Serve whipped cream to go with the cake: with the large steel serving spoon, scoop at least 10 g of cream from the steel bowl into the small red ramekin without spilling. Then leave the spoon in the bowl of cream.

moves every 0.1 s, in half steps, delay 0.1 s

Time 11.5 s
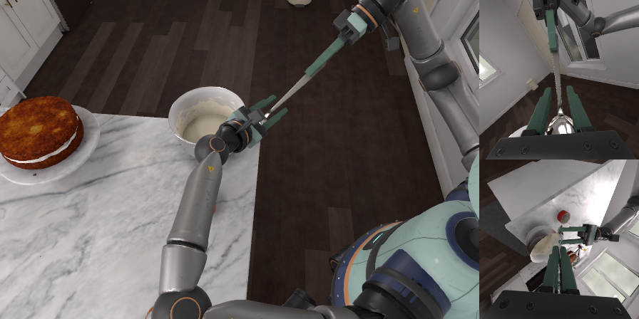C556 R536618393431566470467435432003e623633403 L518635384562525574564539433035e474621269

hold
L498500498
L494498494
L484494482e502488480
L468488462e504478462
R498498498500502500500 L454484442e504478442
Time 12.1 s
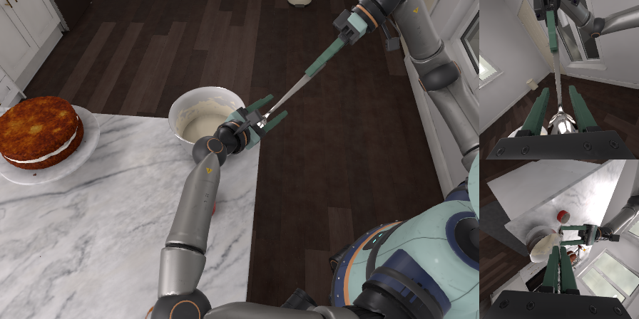C556 R536618393431566470467435432003e623633403 L517634382562525574564539433040e474620267

R496498498498504500500 L444484428e506480428
R488496500496514496500 L441488416e507494420
R476494500490530492500 L441494408498500500500
R464490498486542488500 L441500404496494498500
R458488500484548488500 L441504404494482494500
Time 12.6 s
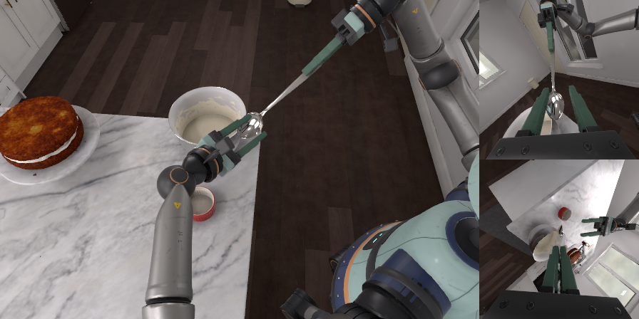C556 R534617393430567476457434439003e621631403 L502631362562525574564538433040e476618247

R452488502484552488500 L445510408490470490500
R450488502482554490500 L447512410486462486500
R446488500482552492500 L449514412484456484500
R444488502482552492500 L451516414482454484500
R444488504482552492500 L449516416482452484500e540620456
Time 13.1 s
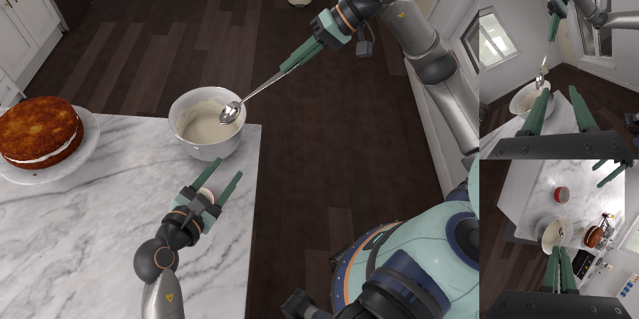C556 R520614393432573498429433478003e612621397 L487633336541527587585525453040e483639219

R446490506484548496500 L443516412482450484500e544596466
R458492506488538498500 L441518408482448484500e546576470
R476496504492522500500 L443518408482450484500
R490498502496510500500 L447518414484454484500
L454516422486458486500
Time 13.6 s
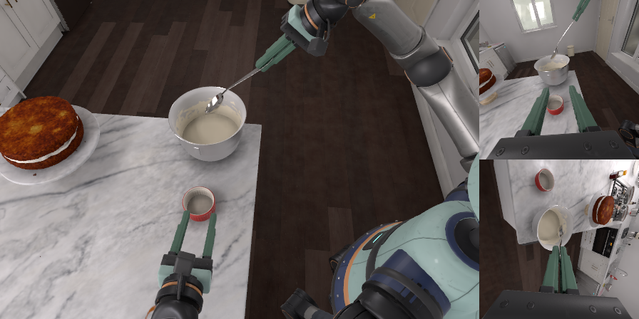C556 R508612394438578513424437515003e600612388 L473638312503537593600505494040e494665210

R500498500 L464512438488466490500
L480506464492482494500
L490502486494492498500
L496500496
hold
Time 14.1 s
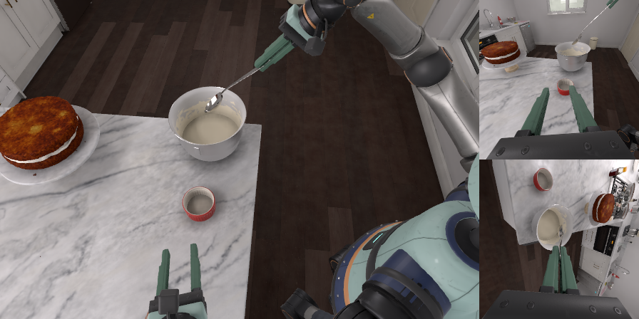C556 R508612394439578513424437517003e599611387 L465640298484545588598497519040e499670208

hold
L500500500
R500502500
R500506500
R498522500500500498500
R496544502500500494500
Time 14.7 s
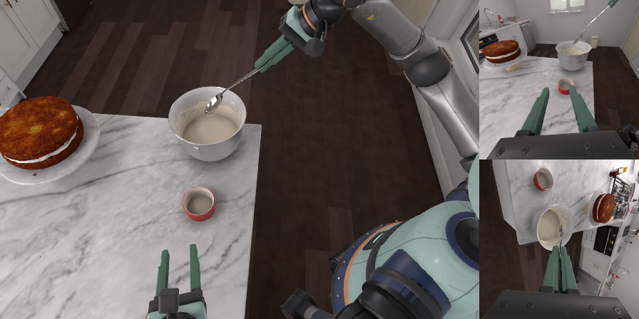C556 R508613394439578513424437516003e599612388 L465640298484546588598497520040e499669208

R494564502498500492500
R494574502498500490500
R494574502498500488500
R494570502498500490500
R492564502498500490500
